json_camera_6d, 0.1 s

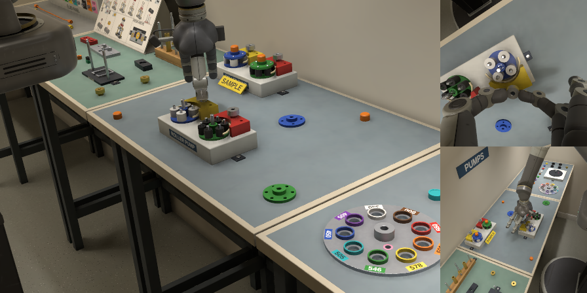R -41 -123 1445, 10 89 44, -5 -43 90, 18, tips 0 -23 158, 30 112 167, 0 18 160, -30 114 166. Base. Camera 602, -10 -89 -44
{"arm": {"position": [-0.041, -0.123, 1.445], "rotation": [-0.994, 0.109, -0.002, -0.049, -0.433, 0.900], "gripper": 0.018, "thumb": [0.000, -0.023, 0.158], "index": [0.030, 0.112, 0.167], "middle": [0.000, 0.018, 0.160], "ring": [-0.030, 0.114, 0.166]}, "base": [0.000, 0.000, 0.000]}

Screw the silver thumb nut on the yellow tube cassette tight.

{"arm": {"position": [-0.039, -0.121, 1.444], "rotation": [-0.893, -0.115, 0.434, 0.439, -0.432, 0.788], "gripper": 0.003, "thumb": [0.000, -0.020, 0.157], "index": [0.030, 0.112, 0.167], "middle": [0.000, 0.013, 0.158], "ring": [-0.030, 0.114, 0.166]}, "base": [0.000, 0.000, 0.000]}
